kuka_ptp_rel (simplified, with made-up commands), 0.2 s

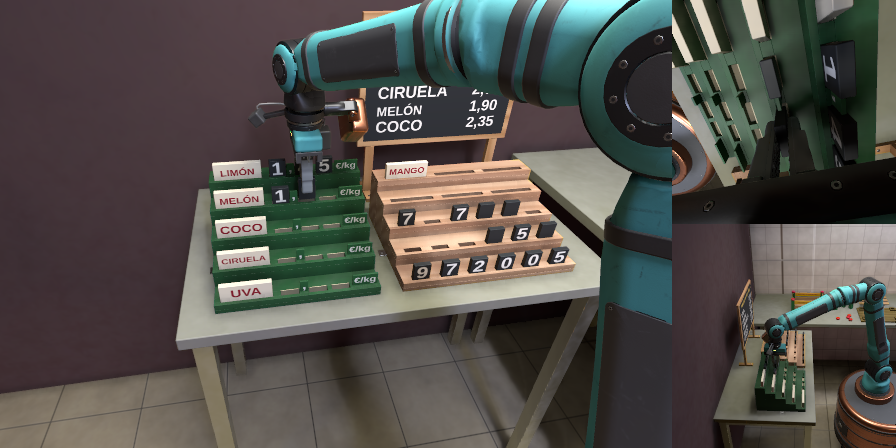R joints -48 11 96 0 73 113, 530 514 113, 0 0 -100, 90 43 0, 10. Camera -169 280 526, 80 20 -57, 25 -97 2

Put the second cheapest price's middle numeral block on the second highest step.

PTP_REL {A1 -0.02, A2 0.10, A3 0.35, A4 0.00, A5 -0.45, A6 0.03}
GRIP(0.0)
